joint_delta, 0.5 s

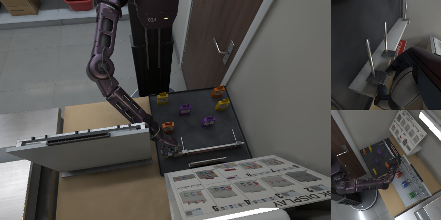R joints 69 23 -113 62 47 2 -20, 631 -44 932, 70 -3 -72, 4 100 0, 11, tips 14 22 90, 15 55 91, 5 37 58, -8 34 52, -18 33 47. Torso joints 828. Base. Camera 822 -143 1768, -44 13 -89, 21 98 4

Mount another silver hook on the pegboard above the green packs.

R515514507531499481501489t501511496i502489495m500500496r500501496l500501496 B500500500
